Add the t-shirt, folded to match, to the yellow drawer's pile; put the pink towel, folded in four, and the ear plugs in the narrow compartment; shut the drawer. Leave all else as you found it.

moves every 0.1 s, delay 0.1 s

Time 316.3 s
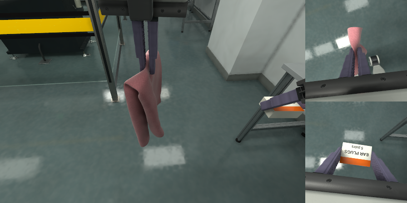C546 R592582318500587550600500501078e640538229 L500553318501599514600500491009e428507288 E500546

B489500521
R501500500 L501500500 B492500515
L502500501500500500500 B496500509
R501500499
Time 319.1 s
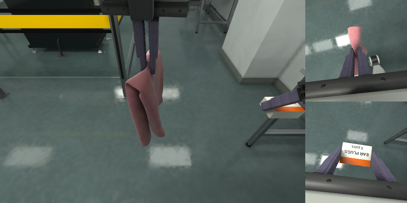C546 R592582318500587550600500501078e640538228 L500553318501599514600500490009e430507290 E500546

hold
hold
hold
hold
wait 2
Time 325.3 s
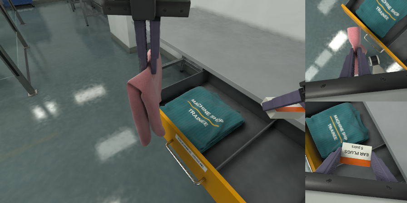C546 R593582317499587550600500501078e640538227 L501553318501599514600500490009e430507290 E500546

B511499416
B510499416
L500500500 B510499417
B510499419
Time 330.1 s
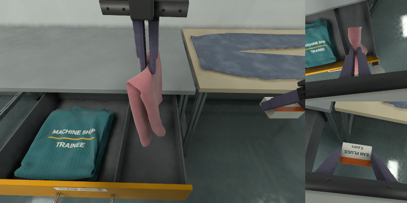C546 R592582318500587550600500501078e640538228 L500553318501599514600500490009e430507290 E500546

hold
hold
hold
L500500501500500500500
L500501502500498500500
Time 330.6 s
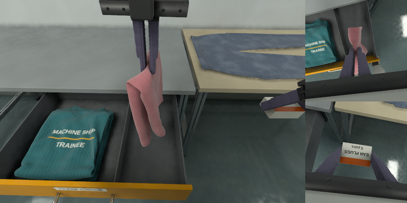C546 R592582318500587550600500501078e640538228 L500553318501599514600500490009e430507290 E500546

L500502503500497499500
L500503505500495499500
L500504507500492499500
L501505509501489498500
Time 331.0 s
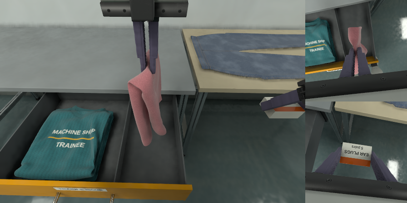C546 R592582318500587550600500501078e640538228 L500554320501599514600499497009e430508290 E500546

L500506511501487498500
L500507513500486498500
L500508514500484497500
L500508514501483497500
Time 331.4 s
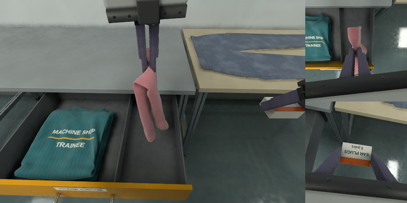C546 R592582318500587550600500501078e640538228 L500557325501599515598496517009e431510291 E500546

L500507514501483497500
L500507514501484497500
L500508514501484498500
L500508514501483498500e505500501
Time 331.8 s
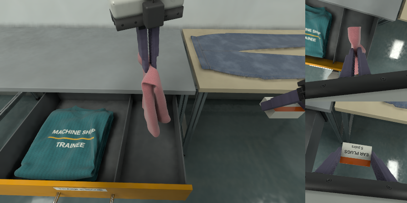C546 R592582318500587550600500501078e640538228 L500560332501599516591492541009e432511292 E500546

L501508514501483497500e505500501
L501508514501484497500
L500509513501484497500
L500509513501483497500
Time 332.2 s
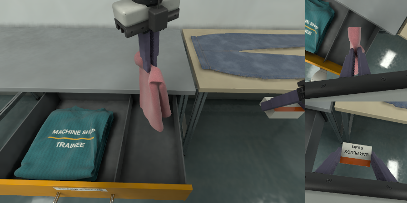C546 R592582317500587550600500501078e640538228 L500564338501598517578489562009e434512292 E500546

L500510513501484497500
L500511513501484496500
L500512513501484496500
L500512513502484497500
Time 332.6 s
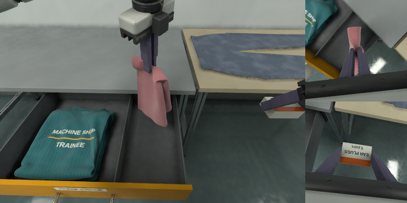C546 R592582318500587550600500501078e640538228 L500569343501598519560484579009e436515294 E500546

L500512512502484497500
L500512513502483496500
L500512513501483496500e503504501
L500512512501484496500e504504502
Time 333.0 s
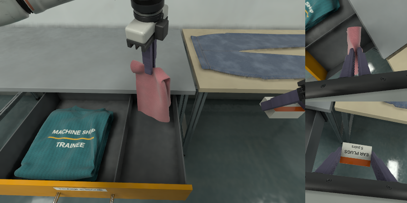C546 R592582318500587550600500501078e640538228 L500574349501598521538480590009e437518294 E500546

L500512512502485496500e504505503
L500513512502486497500
L500513512501486497500
L500513511501488497500
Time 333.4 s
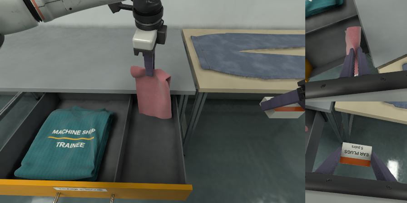C546 R592582318500587550600500501078e640538228 L500580354501597523516477596009e439521295 E500546

L500515510501491498500
L500516509501494499500
L500516509501496499500
L500515508
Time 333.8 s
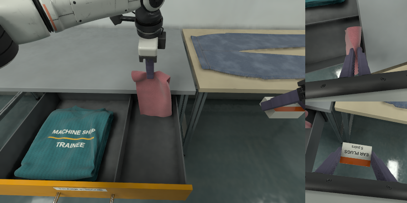C546 R592582318500587550600500501078e640538228 L500587359500597524504476597009e441525296 E500546

L500514507
L500513505500499499500
L500510504
L500507503500499500500
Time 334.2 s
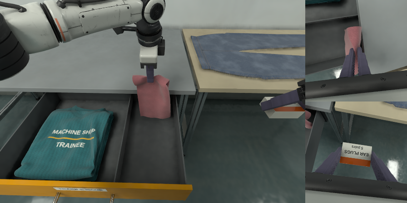C546 R592582318500587550600500501078e640538228 L500593361501597524502476597009e442528297 E500546

L501505502
L501503501
hold
hold
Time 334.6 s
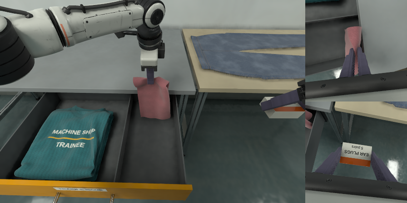C546 R592582318500587550600500501078e640538228 L500595362501597524502476597009e443529297 E500546

hold
hold
hold
hold
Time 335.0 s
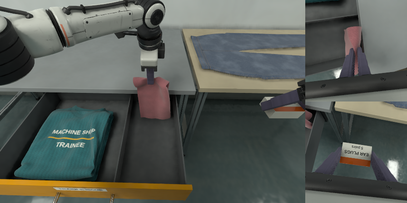C546 R592582318500587550600500501078e640538228 L500595362501597524502476597009e443529297 E500546

hold
hold
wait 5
L499500500
L498502500
